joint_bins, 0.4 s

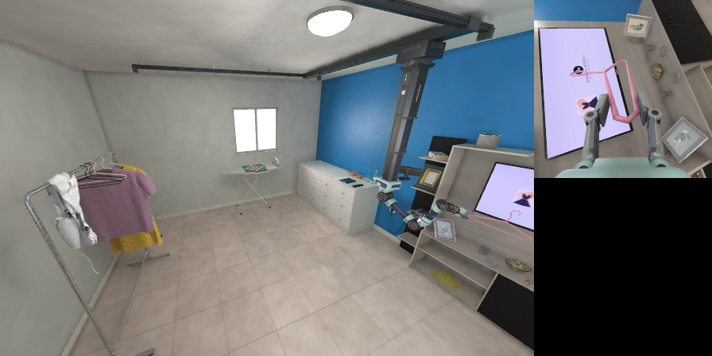R joints 74 57 105 40 -96 -102, 309 -544 1097, 80 -49 -33, -28 18 -94, 44. Torso joints 20. Base. Camera -1551 -1435 1938, 17 92 -36, 98 -19 -2

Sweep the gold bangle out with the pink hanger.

125 115 129 117 132 122 93 128 128 128 128
